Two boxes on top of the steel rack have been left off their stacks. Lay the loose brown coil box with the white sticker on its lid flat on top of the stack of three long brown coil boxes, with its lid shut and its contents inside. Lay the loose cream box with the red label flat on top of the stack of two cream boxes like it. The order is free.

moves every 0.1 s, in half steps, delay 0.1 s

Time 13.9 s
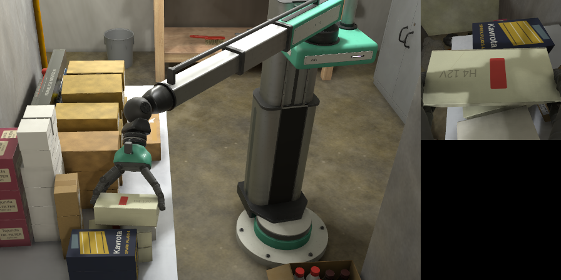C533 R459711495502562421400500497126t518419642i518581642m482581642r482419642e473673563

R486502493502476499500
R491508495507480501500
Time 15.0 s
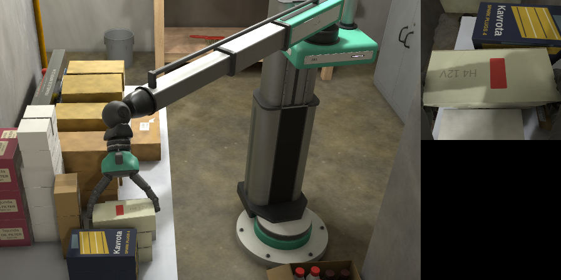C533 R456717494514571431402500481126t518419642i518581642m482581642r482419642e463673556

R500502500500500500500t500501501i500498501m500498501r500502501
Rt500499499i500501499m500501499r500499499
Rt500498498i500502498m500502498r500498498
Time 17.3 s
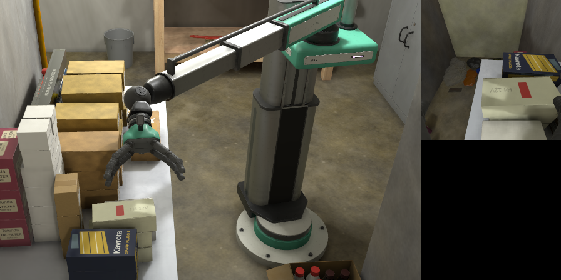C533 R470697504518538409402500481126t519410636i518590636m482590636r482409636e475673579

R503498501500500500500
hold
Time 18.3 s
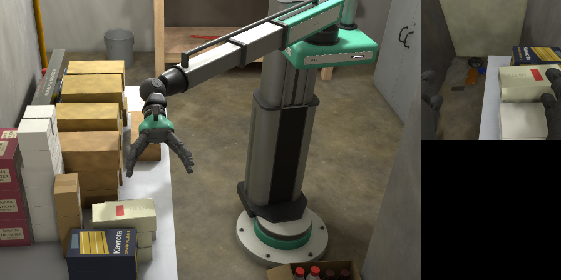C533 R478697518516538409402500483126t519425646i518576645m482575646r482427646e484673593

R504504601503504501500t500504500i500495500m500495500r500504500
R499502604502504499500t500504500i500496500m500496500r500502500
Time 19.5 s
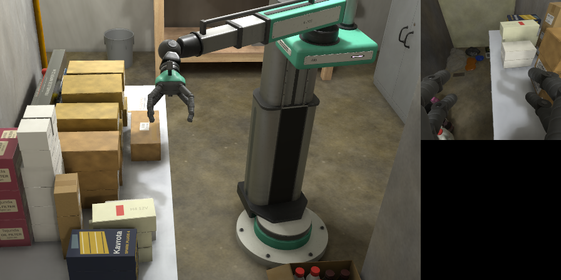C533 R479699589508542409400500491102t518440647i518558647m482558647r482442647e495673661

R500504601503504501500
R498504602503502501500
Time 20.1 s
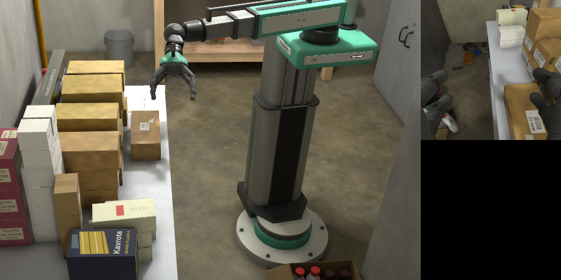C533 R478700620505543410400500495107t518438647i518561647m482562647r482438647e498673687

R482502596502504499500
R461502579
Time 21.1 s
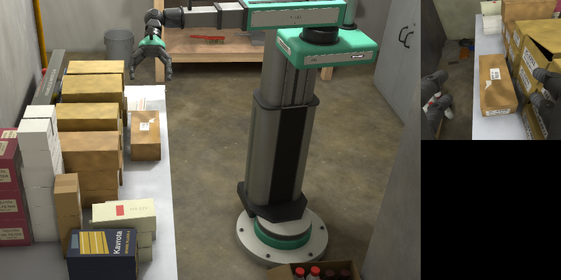C533 R456700651503544410400500497107t518438647i518561647m482562647r482438647e479673712

hold
hold
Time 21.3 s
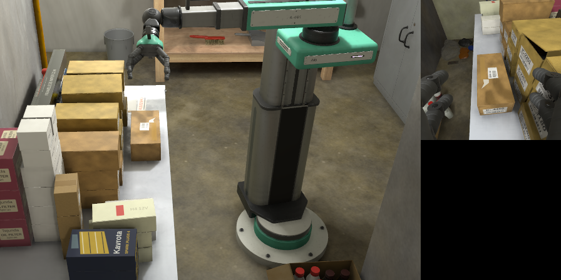C533 R455700651503544410400500497107t518438647i518561647m482562647r482438647e477673712

R502502499
R500508500
R500518500e502518499
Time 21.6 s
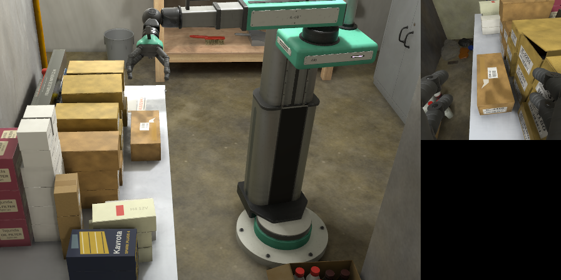C533 R455701651503544410400500497107t518438647i518561647m482562647r482438647e477673712

R500532500e502530499
R500544500e502540499
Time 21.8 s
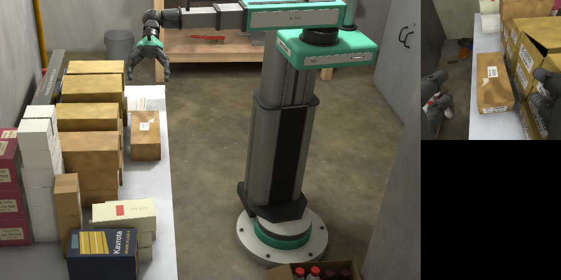C533 R455702651503544410400500497107t518438647i518561647m482562647r482438647e477675712

R500552500e501544497
R500558500500500500500e500544496
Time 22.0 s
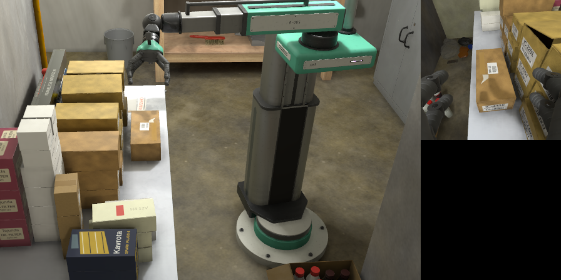C533 R455707651503545411400500497107t518438647i518561647m482562647r482438647e477680712

R500556500e501544497
R500552500e501542497
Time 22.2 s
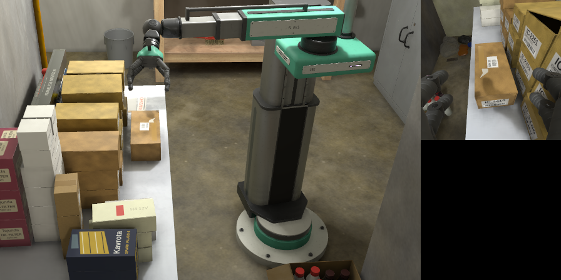C533 R455714651503546411400500497107t518438647i518561647m482562647r482438647e477687712

R500548500e500542500
R500550500e500542500
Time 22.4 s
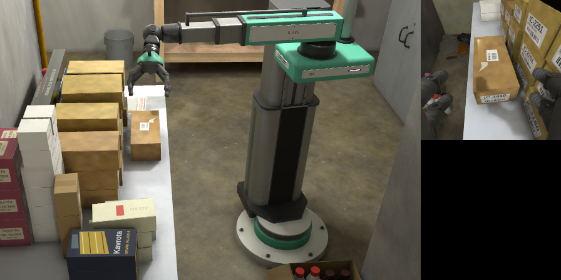C533 R455718651503546411400500497107t518438647i518561647m482562647r482438647e477690712

R500550500e500542500
R500548500e500542500
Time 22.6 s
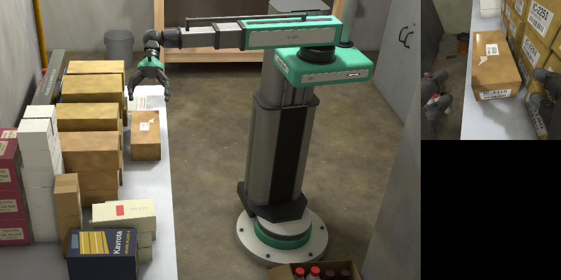C533 R455723651503546411400500497107t518438647i518561647m482562647r482438647e477695712

R500548500e500542500
R500548500e500542500
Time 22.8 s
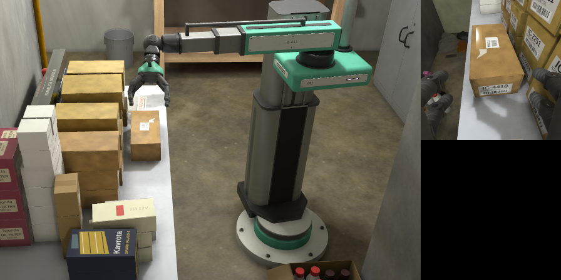C533 R455728651503546411400500497107t518438647i518561647m482562647r482438647e477700712

R500546500e500542500
R500538500e501542502
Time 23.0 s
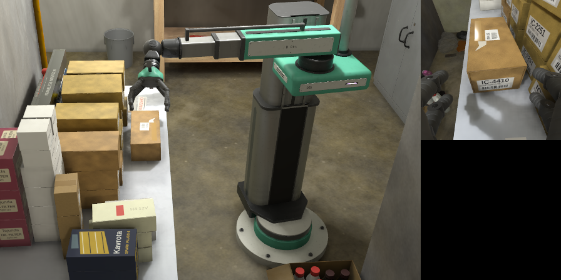C533 R455734651503546411400500497107t518438647i518561647m482562647r482438647e477707712

R500526500e501532502
hold
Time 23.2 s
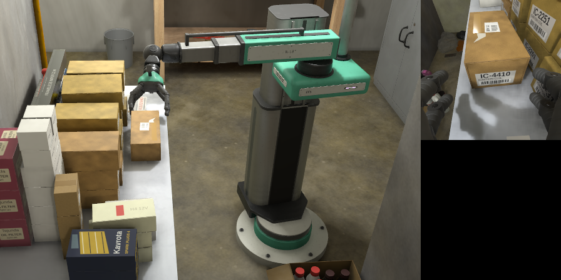C533 R455738651503545411400500497107t518438647i518561647m482562647r482438647e477711712

hold
hold
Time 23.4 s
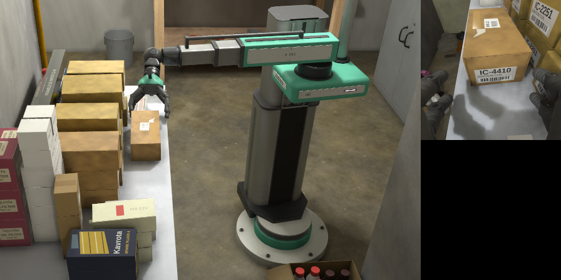C533 R455739651503544410400500497107t518438647i518561647m482562647r482438647e477711712

hold
hold
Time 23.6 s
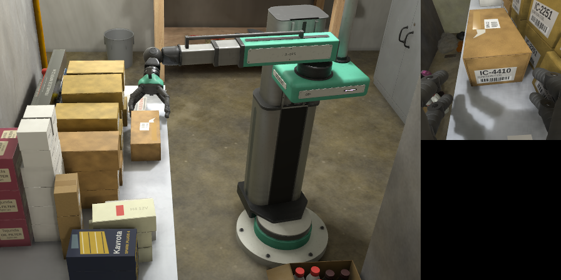C533 R455739651503545411400500497107t518438647i518561647m482562647r482438647e477711712

R500500489500502500500
R496502477500504500500
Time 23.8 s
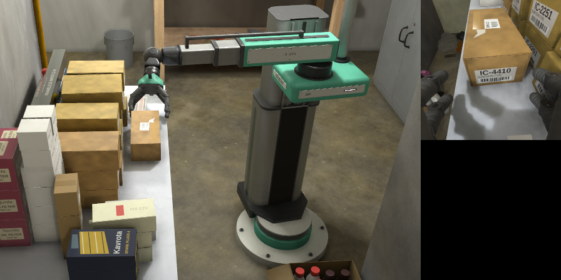C533 R455739651503545411400500497107t518438647i518561647m482562647r482438647e477711712

R495502469500504500500
R497500469500504500500
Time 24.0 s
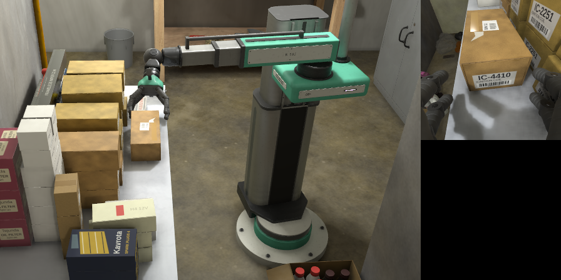C533 R454739647501545411400500499107t518438647i518561647m482562647r482438647e478711708

R499500468
R498502466
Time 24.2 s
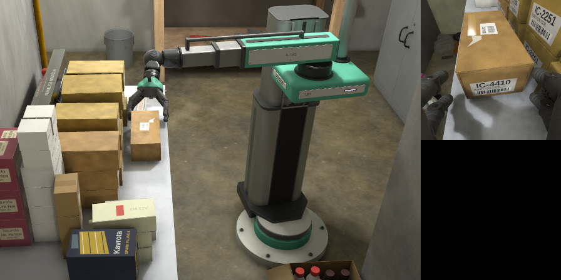C533 R454739645500545411400500500106t518438647i518560647m482562647r482438647e478711707

R500502465i500503500
R502500466500498500500i500503499
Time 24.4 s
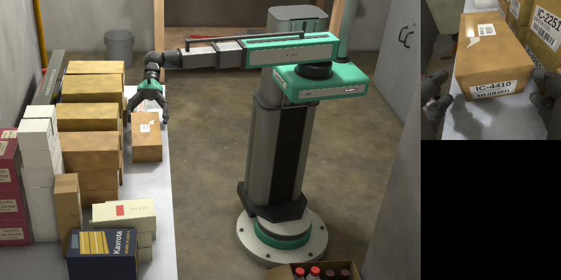C533 R454739640500545411400500501106t518438647i518561647m482562647r482438647e478711702

R502500466500496500500
R502500466500496500500
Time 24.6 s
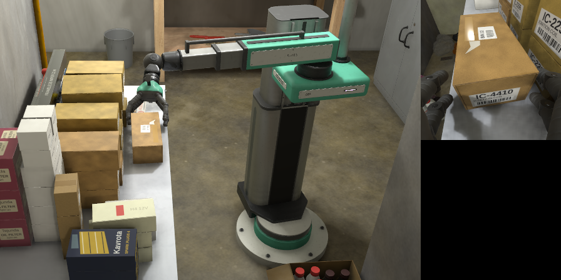C533 R455739636501545411400500499108t518438647i518562646m482562647r482438647e478711699

R503500468500494500500i500500501
R503500468500494500500i500499500
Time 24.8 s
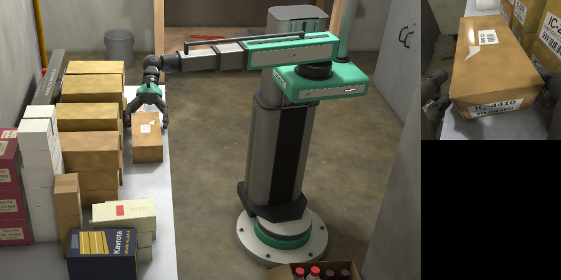C533 R455739634501545411400500498109t518438647i518563646m482562647r482438647e478711697

R504500474500494500500
R504500485i500499500
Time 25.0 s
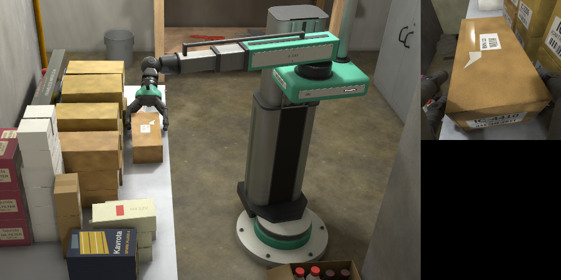C533 R455739630504545411400500496108t518438647i518562647m482562647r482438647e477711694

R501500493500498500500
hold
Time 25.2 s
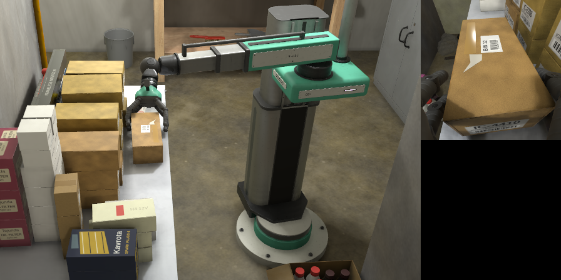C533 R456739629505545411400500495108t518438647i518562646m482563646r482438647e476711693

hold
R502500499m500499500
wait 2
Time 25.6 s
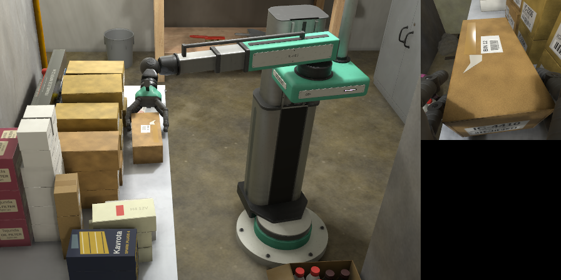C533 R456739629505545411400500495108t518438647i518562647m482563646r482438647e476711692

R498500496500496500500
R499500492500492500500m500498501
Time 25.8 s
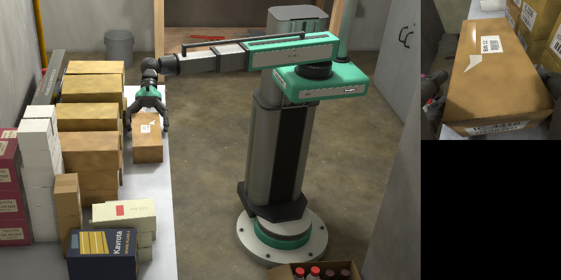C533 R456739629505545411400500494108t518438647i518562647m482563646r482438647e476711692

R497500488500490500500
R496500486500490500500m500499500
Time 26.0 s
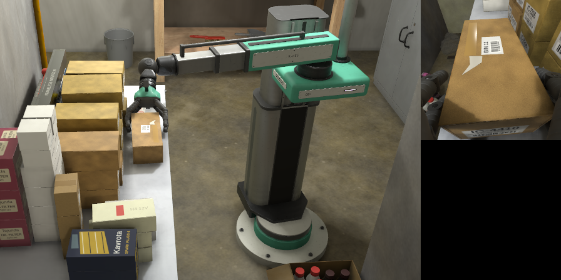C533 R455739627509545411401500490108t518438647i518562647m482561647r482438647e473711691

R496500491500492500500m500501500
R498500495m500501500
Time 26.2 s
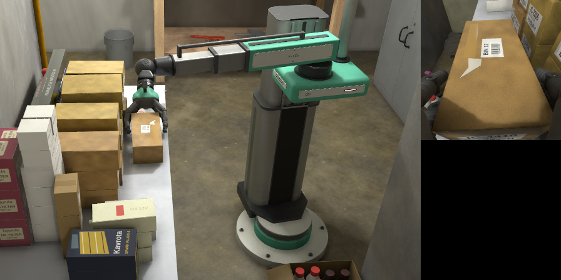C533 R455739626512545412401500487108t518438647i518562647m482561647r482438647e471711689

R499500498500498500500m500501500
hold
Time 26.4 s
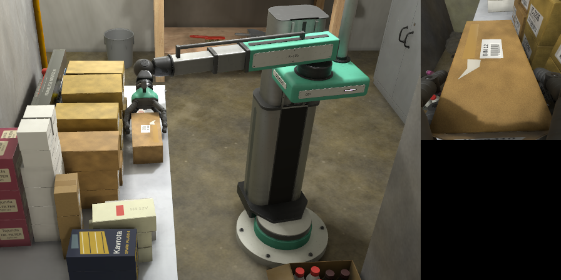C533 R455739626512545412401500486108t518438647i518562647m482562647r482438647e471711689

R500500500
hold
Rt500504500i500496500m500496500r500504500
Rt500505500i500495500
Ri500495500m500496500r500504500
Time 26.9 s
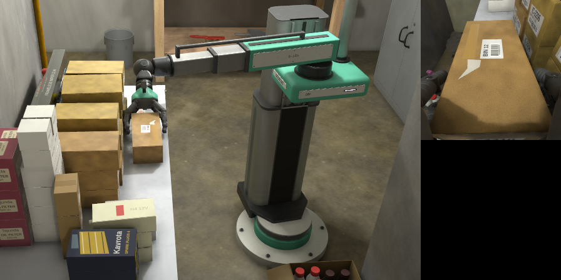C533 R455739626513545412401500486106t518439647i518561647m482561647r482439647e470711689

Rt500503500i500495500m500495500r500505500
Ri500495500m500495500
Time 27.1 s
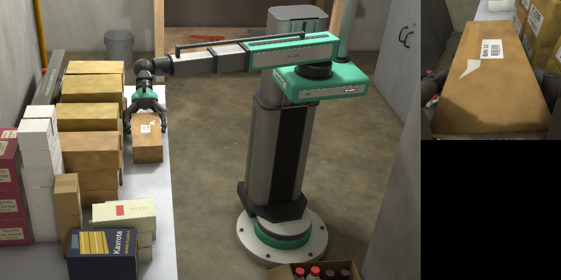C533 R455739626513545412401500486098t518443647i518557647m482558647r482443647e470711689

Rt500502500i500495500m500495500r500505500
Rt500503500i500499500m500501500r500505500
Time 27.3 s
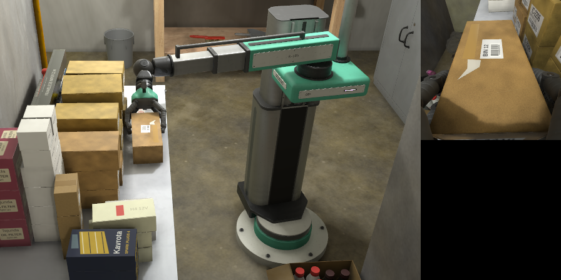C533 R455739626513545412401500486095t518444647i518555646m482555647r482445647e470711689

Rt500503500r500500499
Rt500503500r500499500
Rt500499500m500499500r500501500
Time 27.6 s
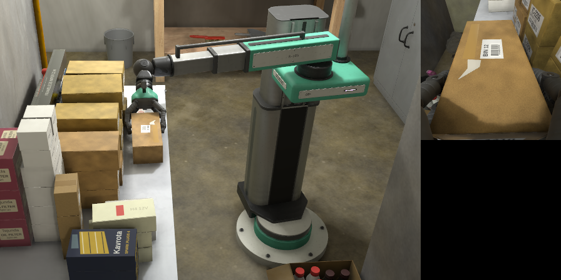C533 R455739626513545412401500486093t518446646i518555646m482557647r482445646e470711689

Rt500503501i500493501m500492501r500508501
Rt500504501i500491501m500491501r500510501
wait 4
Rt500507500i500487500m500489500r500513500
Rt500511500i500482500m500484500r500518500
Ri500482500m500483500r500519500
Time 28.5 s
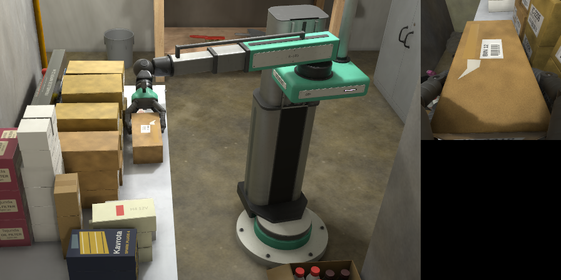C533 R455739626513545412401500486089t518448647i518553647m482553647r482448647e470711689

hold
Ri500482500
hold
Rt500512500i500480500m500481500r500521500
R502496499497500499500t500513500i500478499m500479500r500522499
R505490498496500500500i500477499r500523499
R510482498491500500500
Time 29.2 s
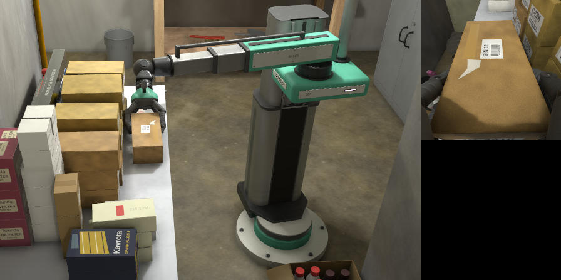C533 R455739626513545411401500486089t518448647i518553647m482553647r482448647e470711689

R513476501488500497500
R512476501488500497500t500514500
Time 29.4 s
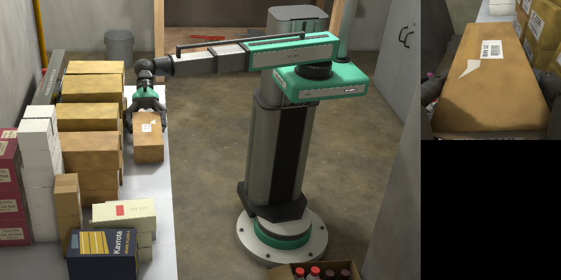C533 R456737625513542410401500486089t518448647i518552647m482553647r482448647e471711689

R507480501490500498500
R504488500494500501500
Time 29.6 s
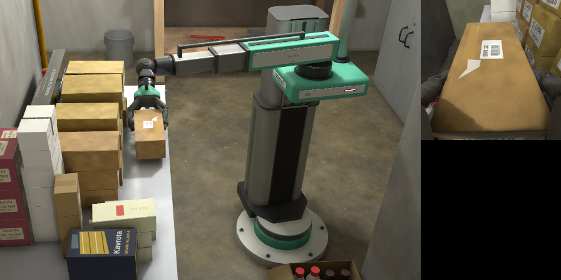C533 R458735625514538409401500486089t518448647i518552647m482553647r482448647e473711690

hold
R500496500497500499500
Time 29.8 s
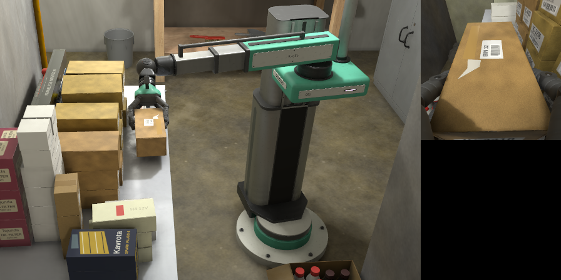C533 R458733625513536408401500486088t518448647i518552647m482553647r482448647e473711691

hold
R500496500
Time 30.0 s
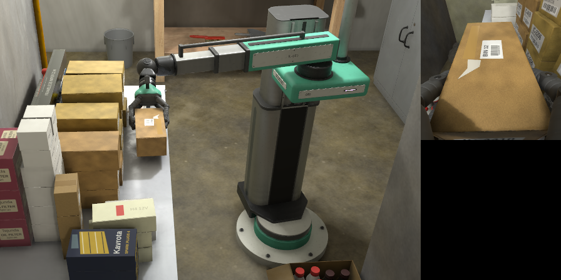C533 R458733625513536408401500486088t518448647i518552647m482553647r482448647e473711691

R500492500
R500482500e500484500
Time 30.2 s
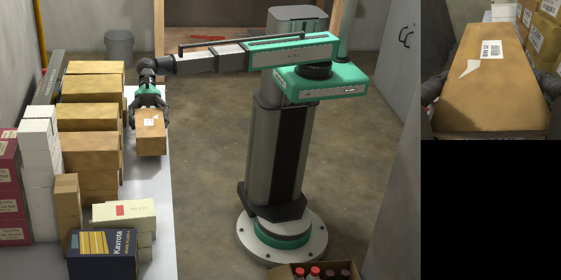C533 R458733625514536408401500486088t518448647i518552647m482553647r482448647e473711691

R501470502e501472502
R501458502e501464502
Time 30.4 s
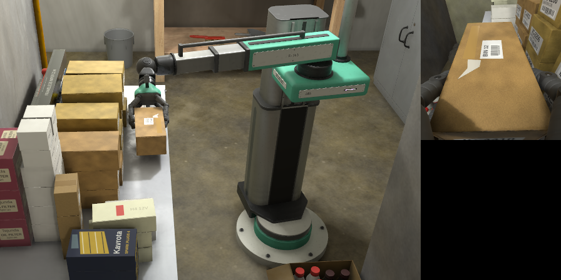C533 R458731625514536408401500486088t518448647i518552647m482553647r482448647e473708691

R500450500e501458502
R500442500e499456503
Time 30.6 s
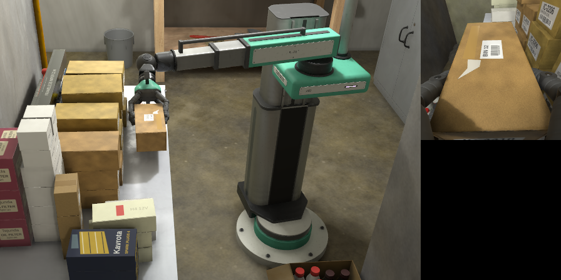C533 R458728625514536408401500486088t518448647i518552647m482553647r482448647e473706691

R500444500e499456503
R501446502e501458502
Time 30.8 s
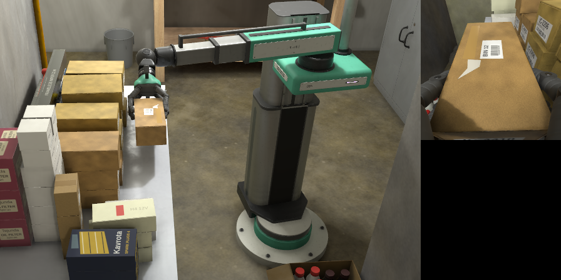C533 R458722625514534407401500486088t518448647i518552647m482553647r482448647e473701691

R500450500e501458502
R500448500e501458502
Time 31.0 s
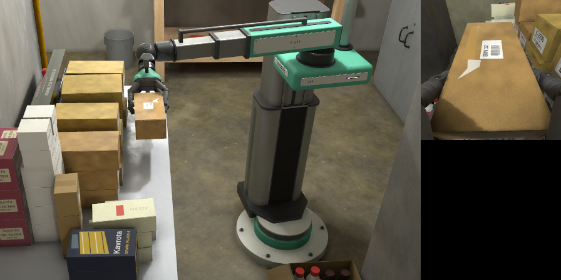C533 R458717625514534407401500486088t518448647i518552647m482553647r482448647e473696691

R500448500e501458502
R501450502e501458502
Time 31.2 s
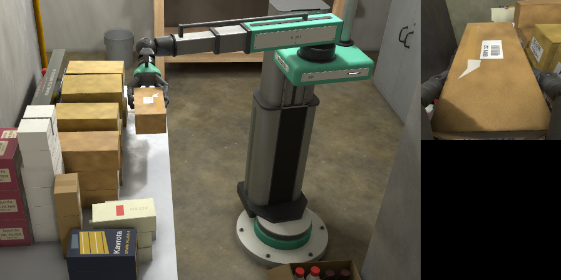C533 R458710625514534407401500486088t518448647i518552647m482553647r482448647e473688691

R501448502e501458502
R500448500e501458502
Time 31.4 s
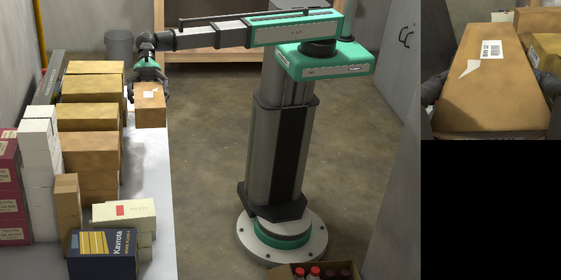C533 R458705625514534407401500486088t518448647i518552647m482553647r482448647e473683691

R500448500e500458500
R500450500e500458500
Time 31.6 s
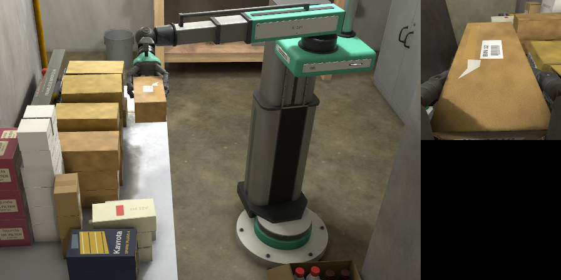C533 R458700625514534407401500486088t518448647i518552647m482553647r482448647e473678691

R500450500e501458502
R500448500e501458502
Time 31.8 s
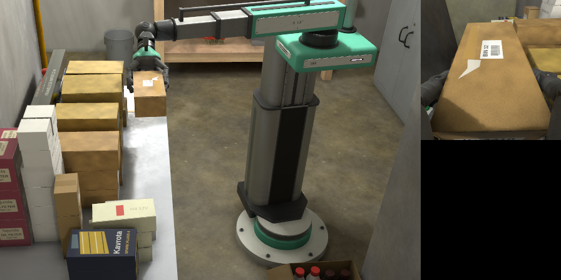C533 R458695625514534407401500486088t518448647i518552647m482553647r482448647e473673691

R501448502e501458502
R501454502e500458500
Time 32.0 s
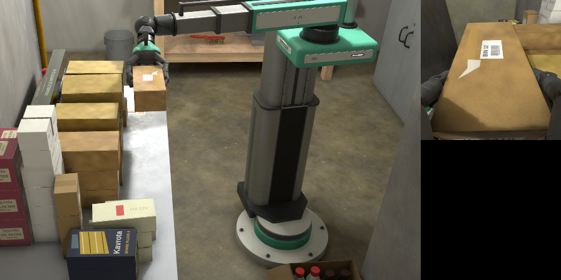C533 R458690625514534407401500486088t518448647i518552647m482553647r482448647e473668691

R500466500e501460497
R500478500e501476497
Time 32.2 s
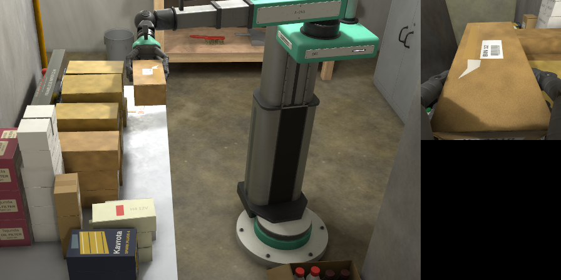C533 R458687625514535407401500486088t518448647i518552647m482553647r482448647e473666691

hold
hold
